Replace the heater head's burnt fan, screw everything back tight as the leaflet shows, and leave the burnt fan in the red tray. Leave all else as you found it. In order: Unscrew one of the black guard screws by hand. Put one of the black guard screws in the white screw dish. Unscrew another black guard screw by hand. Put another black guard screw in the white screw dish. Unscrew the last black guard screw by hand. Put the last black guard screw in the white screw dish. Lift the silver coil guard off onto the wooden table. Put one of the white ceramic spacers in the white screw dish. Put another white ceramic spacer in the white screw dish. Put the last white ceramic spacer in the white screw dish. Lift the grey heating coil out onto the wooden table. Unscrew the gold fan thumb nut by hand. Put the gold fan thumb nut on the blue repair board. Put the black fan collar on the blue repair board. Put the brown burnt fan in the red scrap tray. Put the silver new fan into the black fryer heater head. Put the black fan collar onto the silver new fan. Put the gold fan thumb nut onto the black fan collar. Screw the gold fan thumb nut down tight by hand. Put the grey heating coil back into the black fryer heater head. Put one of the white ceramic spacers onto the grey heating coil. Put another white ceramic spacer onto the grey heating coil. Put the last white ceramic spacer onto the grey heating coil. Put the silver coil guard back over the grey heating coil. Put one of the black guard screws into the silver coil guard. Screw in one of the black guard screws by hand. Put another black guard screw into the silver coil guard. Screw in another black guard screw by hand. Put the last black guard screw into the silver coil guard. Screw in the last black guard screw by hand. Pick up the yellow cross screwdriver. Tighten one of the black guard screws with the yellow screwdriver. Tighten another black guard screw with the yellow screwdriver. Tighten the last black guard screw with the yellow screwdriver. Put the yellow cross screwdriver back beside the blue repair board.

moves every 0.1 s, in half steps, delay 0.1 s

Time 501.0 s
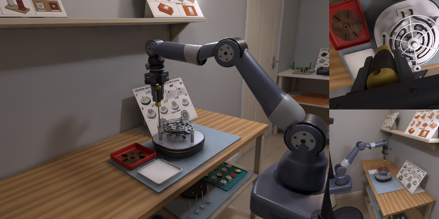C518 R490572516500600501573500568033e559516466

R503510500497560500500
R502510499499560498500
R502510499499560498500
R503510500497562500500
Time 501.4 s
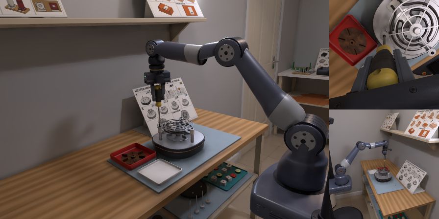C518 R490572516500600501595500530033e559516465

R503510500497562500500
R503510498498560501500
R503510498498558501500
R502510499497560500500
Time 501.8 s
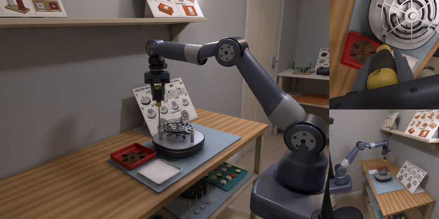C518 R490572516499600501599501485033e559516465

R502508499497562500500
R502508499497560500500
R502508499498560501500
R502508499498562501500
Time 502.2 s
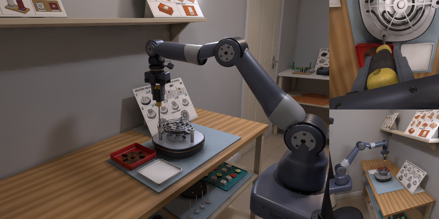C518 R490572516500600501582500443033e559516465

R502508499498562501500
R502508499498560501500
R502508499498560501500
R502508499498560501500
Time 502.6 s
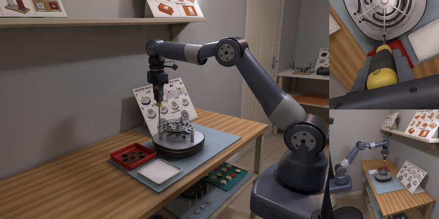C518 R491572515500600501549501413033e559516465

R502508499497560500500
R502508499497560500500
R502508499498562501500
R502508499498562501500
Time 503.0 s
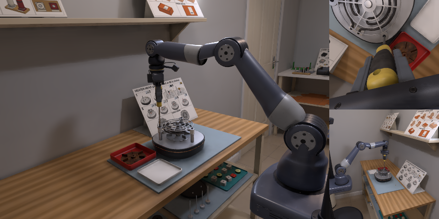C518 R491572515500600500506500400033e559516465

R502508499498562501500
R502508499498556501500
R502508499500536500500
hold
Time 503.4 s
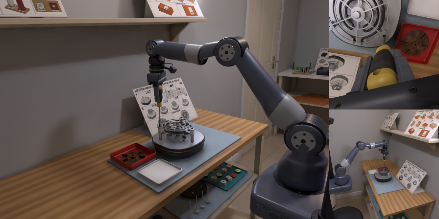C518 R491572515500600500466500406033e559515465

hold
hold
R501508502497488500500
R501506502499478498500
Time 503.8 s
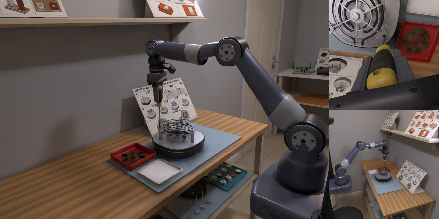C518 R491572515500600501465501407033e559515465

R502498499500482500500
R502490499500488500500
R503488500500470500500
R503492500500442500500
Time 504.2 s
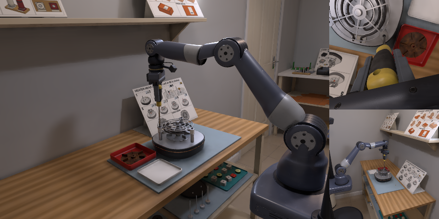C518 R490571515500600500479500402033e559516465

R503496500500418500500
R503498500500400500500
R503498500500392500500
R504496499500392500500
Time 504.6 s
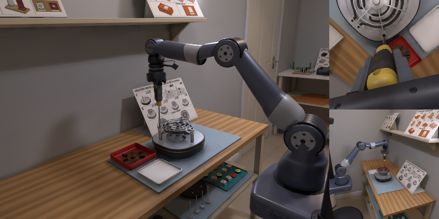C518 R490571516500600500544500410033e559516466

R503498500500392500500
R503498500502390499500
R502498499502390499500
R502496499500392500500
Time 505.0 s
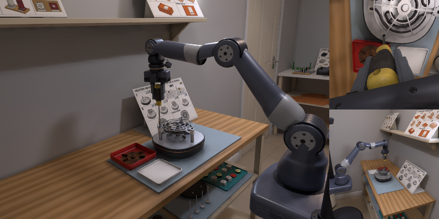C518 R490571516500600500596500472033e559516466

R503498500500390500500
R503500500500392500500
R502498499502392499500
R502496499502390499500
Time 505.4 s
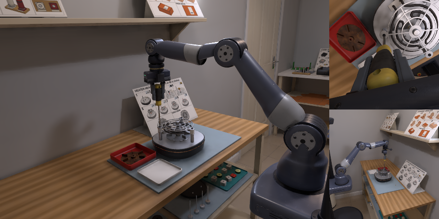C518 R490571516500600500586500552033e559516466

R503498498500390500500
R503498498500392500500
R502498499502390499500
R502498499502390499500
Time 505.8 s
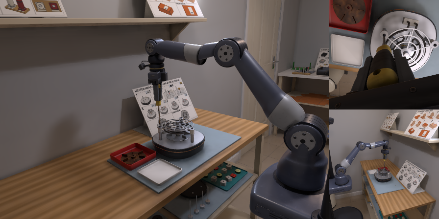C518 R490571515500600500519500598033e559516466

R503498498500392500500
R503496498500390500500
R504498499502390499500
R503500500502390499500
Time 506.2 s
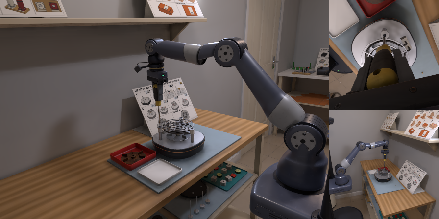C518 R490571515500600500440500580033e559516466

R502498499500392500500
R503496498500390500500
R504498499500390500500
R504498499502390499500
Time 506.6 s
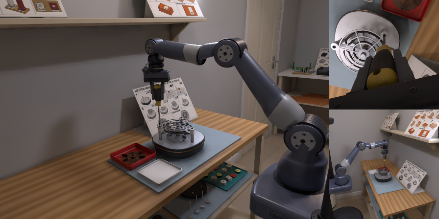C518 R490571515500600500400500509033e559516466

R504500499502390499500
R503504498500398500500
R503508500500438500500
R503510500501480502500
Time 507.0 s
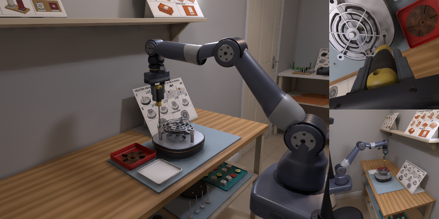C518 R490572515501600500422500438033e559516465

R504508499
R503508500500500500500
hold
hold
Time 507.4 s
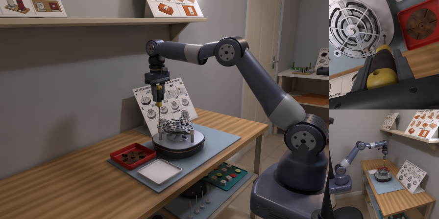C518 R490572515500600500425500434032e559515465

R502510499500516500500
R502510499500534500500
R500510500497552500500
R501510502497566500500
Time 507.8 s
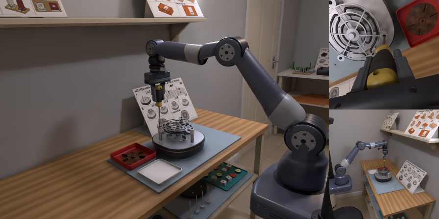C518 R490572515500600501415500448032e559515465

R502510499500568500500
R502510499500564500500
R501510502498562501500
R501510502497562500500
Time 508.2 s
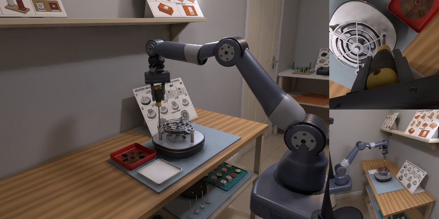C518 R490572515500600500400500494032e559516465

R500510500500562500500
R502510499500562500500
R503508500500562500500
R501508502498562501500
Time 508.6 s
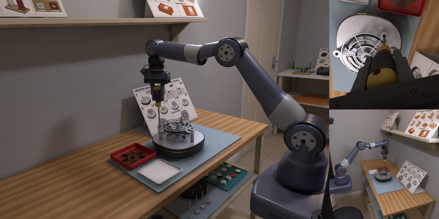C518 R490572515500600500408499539033e559516465

R501508502497562500500
R503508500500560500500
R503508500500546500500
R503508500500532500500
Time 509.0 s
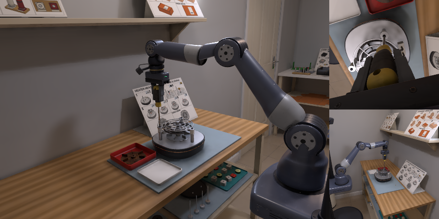C518 R490572515499600500431499573032e559516465

R503508500499526498500
R503508500499524498500
R503508500500522500500
R503508500500524500500
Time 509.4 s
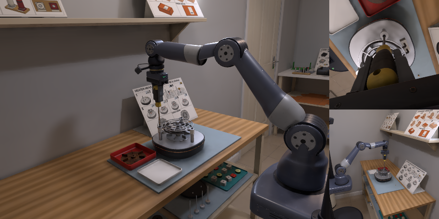C518 R490572515500600500444500583033e559516466

R503508500499524498500
R503508500499524498500
R503508500500524500500
R503508500500524500500
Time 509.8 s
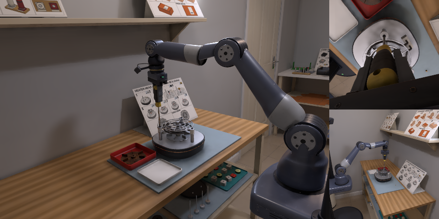C518 R490572515500600500458500591032e559516466

R503508500499524498500
R503508500499524498500
R503498500500494500500
hold
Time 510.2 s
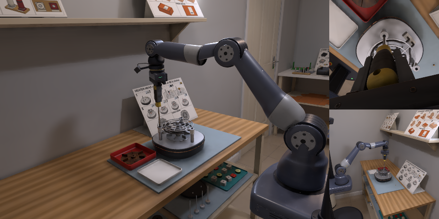C518 R490572515500600500469500595032e559516466

hold
R502498499501500502500
hold
R502494499
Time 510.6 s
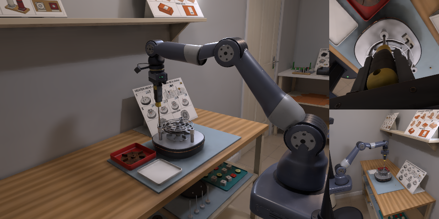C518 R490572515499600500463500593032e559516466

R503488500
R504480499500498500500
R509470498500492500500
R516466495500480500500
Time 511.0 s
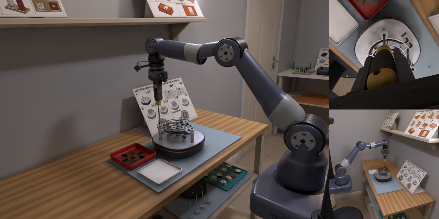C518 R490569515500600500462500592033e559516465

R531468492500464500500
R546474488500442500500
R561484485500422500500
R573492481502408499500
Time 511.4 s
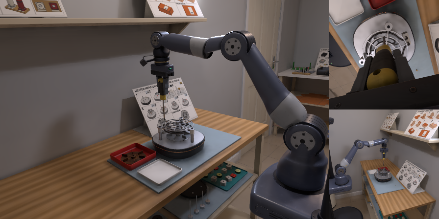C518 R498563514499600500432500574032e564511463

R577496480502398499500
R579498479502392499500
R579500479502394499500
R573500481502404499500
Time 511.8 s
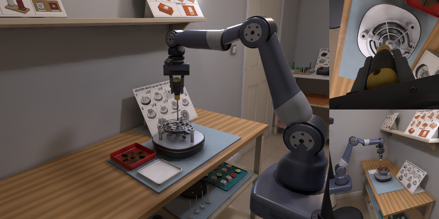C518 R514563509499600500400499505032e578500455

R562500483499416498500
R548500487499436498500
R531500492500458500500
R519498496502476499500
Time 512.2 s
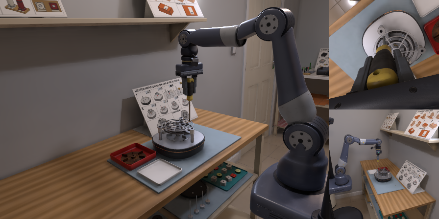C518 R526564506500600499413499451033e587495449

R509498498500490500500
hold
R503498500500500500500
hold
R502500499
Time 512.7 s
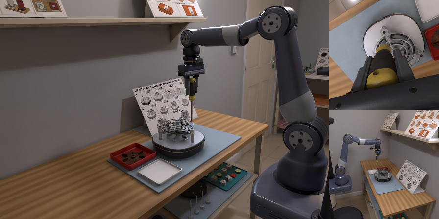C518 R528563506500600499417499444033e589494448

R503504498
R504506495
R504508495
R503508498
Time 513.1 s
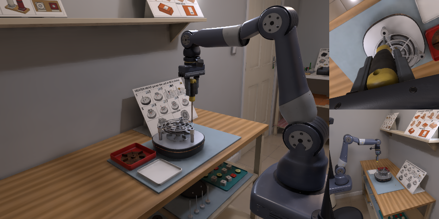C518 R528565505500600500417500444033e589494448

R503510500
R503510500
R502510499
R502510499
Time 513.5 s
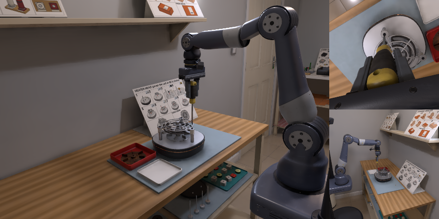C518 R528567505500600500417499445033e589494448

R502510499
R502510499
R503510500
R501508502
